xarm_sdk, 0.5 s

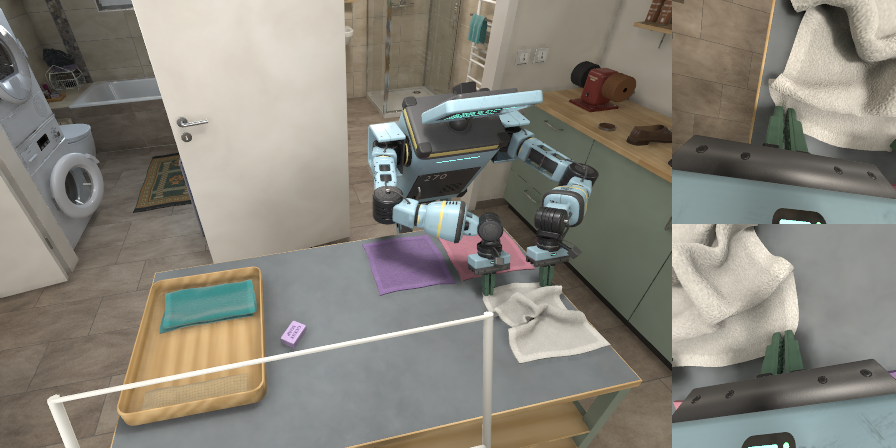R 643 -97 17, 32 -1 -95, -1 -100 1, 5. L 653 90 17, 31 0 -95, -1 -100 0, 5. Base. Camera 1366 -678 910, -79 13 -60, 20 98 -4
right.set_servo_cartesian([642.8, -96.6, 17.4, 179.5, -18.4, -0.1])
right.set_gripper_position(36)
left.set_servo_cartesian([653.3, 89.9, 17.4, -179.9, -18.0, -0.6])
left.set_gripper_position(37)
base.move(0.0, 0.0, 0.0)

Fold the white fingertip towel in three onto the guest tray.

right.set_servo_cartesian([648.7, -95.5, 48.2, 179.5, -19.0, 0.6])
right.set_gripper_position(52)
left.set_servo_cartesian([657.1, 89.0, 46.7, -179.8, -19.0, -0.7])
left.set_gripper_position(49)
